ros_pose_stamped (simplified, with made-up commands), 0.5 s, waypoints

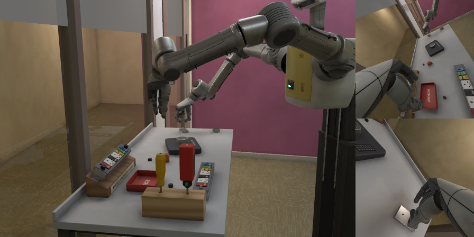R 508 -634 864, 1 -14 -99, 100 9 0, 9, tips 17 33 122, 18 69 123, 7 47 80, -11 43 71. L 735 199 1093, 0 0 -100, -17 99 0, 53, tips 13 -16 134, 25 -86 135, 7 -85 136, -11 -44 71. Base. Camera 879 1395 1325, -16 -96 -21, -99 17 -2
right_pose: {position: {x: 0.5075, y: -0.6337, z: 0.8637}, orientation: {x: 0.672, y: 0.737, z: -0.047, w: 0.050}}
right_gripper: {position: 0.0086}
right_thumb: {thumb_x: 0.0168, thumb_y: 0.0328, thumb_z: 0.1219}
right_index: {index_x: 0.0185, index_y: 0.0686, index_z: 0.1234}
right_middle: {middle_x: 0.0071, middle_y: 0.0466, middle_z: 0.0796}
right_ring: {ring_x: -0.0109, ring_y: 0.0435, ring_z: 0.0711}
left_pose: {position: {x: 0.7348, y: 0.1994, z: 1.0933}, orientation: {x: -0.086, y: 0.996, z: 0.000, w: 0.001}}
left_gripper: {position: 0.0535}
left_thumb: {thumb_x: 0.0129, thumb_y: -0.0159, thumb_z: 0.1342}
left_index: {index_x: 0.0255, index_y: -0.0857, index_z: 0.1355}
left_middle: {middle_x: 0.0071, middle_y: -0.0855, middle_z: 0.1357}
left_ring: {ring_x: -0.0107, ring_y: -0.0436, ring_z: 0.0715}
base: {forward: 0.0000, left: 0.0000, turn_left: 0.000}

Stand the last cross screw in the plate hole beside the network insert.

right_pose: {position: {x: 0.5020, y: -0.6780, z: 0.8549}, orientation: {x: 0.682, y: 0.728, z: -0.047, w: 0.052}}
right_thumb: {thumb_x: 0.0169, thumb_y: 0.0335, thumb_z: 0.1223}
right_index: {index_x: 0.0185, index_y: 0.0687, index_z: 0.1234}
right_middle: {middle_x: 0.0071, middle_y: 0.0467, middle_z: 0.0797}
right_ring: {ring_x: -0.0109, ring_y: 0.0435, ring_z: 0.0705}
left_pose: {position: {x: 0.7350, y: 0.1994, z: 1.0930}, orientation: {x: -0.086, y: 0.996, z: 0.000, w: 0.000}}
left_gripper: {position: 0.0537}
left_thumb: {thumb_x: 0.0131, thumb_y: -0.0152, thumb_z: 0.1342}
left_index: {index_x: 0.0255, index_y: -0.0864, index_z: 0.1355}
left_middle: {middle_x: 0.0071, middle_y: -0.0854, middle_z: 0.1357}
left_ring: {ring_x: -0.0107, ring_y: -0.0435, ring_z: 0.0708}
